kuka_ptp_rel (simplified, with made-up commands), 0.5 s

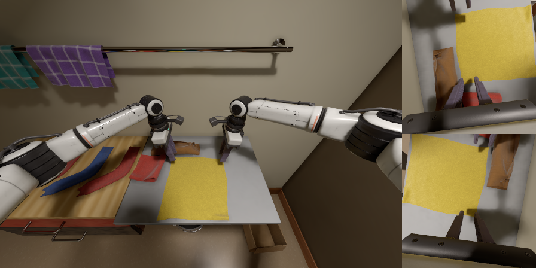R joints 86 24 -98 74 95 -74 -42, 544 -97 818, -1 14 -99, 100 1 0, 32. L joints 71 26 -72 74 77 -88 -45, 550 130 818, 0 -14 -99, -100 -1 0, 32. Torso joints 328. Base. Head 0 42. Camera 154 0 1304, 74 0 -67, 0 -100 0

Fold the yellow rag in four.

R: PTP_REL {A1 -0.32, A2 -0.53, A3 0.08, A4 -1.30, A5 0.04, A6 0.05, A7 -0.77}
L: PTP_REL {A1 0.12, A2 -0.60, A3 0.02, A4 -1.38, A5 -0.06, A6 0.13, A7 -0.76}
